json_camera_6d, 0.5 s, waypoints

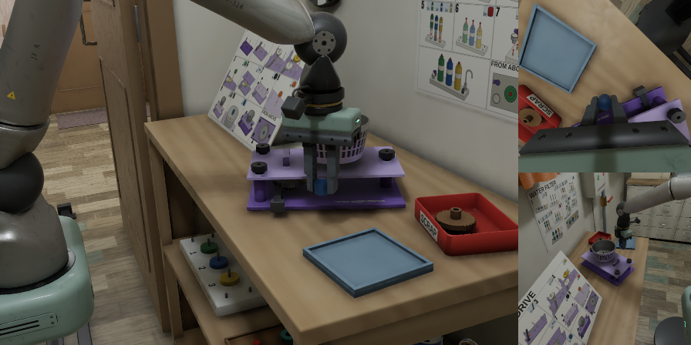R 99 18 897, 5 93 35, -89 -11 43, 22. Base. Camera 1214, -5 -93 -35
{"arm": {"position": [0.099, 0.018, 0.897], "rotation": [-0.446, 0.339, -0.828, -0.894, -0.114, 0.434], "gripper": 0.022}, "base": [0.000, 0.000, 0.000]}

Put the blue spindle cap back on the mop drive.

{"arm": {"position": [0.121, -0.159, 0.954], "rotation": [-0.446, 0.338, -0.829, -0.894, -0.116, 0.433], "gripper": 0.000}, "base": [0.000, 0.000, 0.000]}
